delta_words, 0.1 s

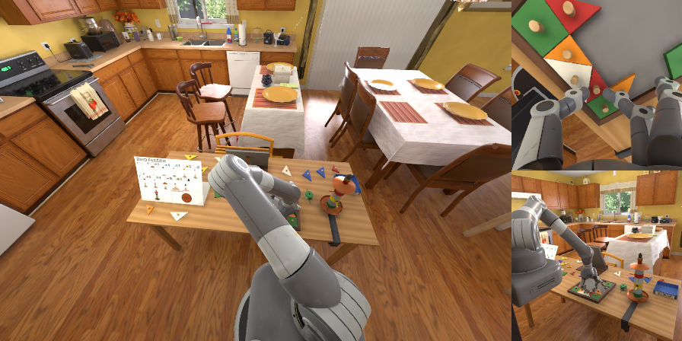R 170 941 464, 4 100 4, 68 -6 73, 22, tips 0 -25 176, 30 105 171, 0 21 178, -30 106 171. Base. Camera 991, 0 75 66, 100 0 0

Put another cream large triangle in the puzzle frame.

R up 28 open 2t500500501i500515489m500501500r500516489
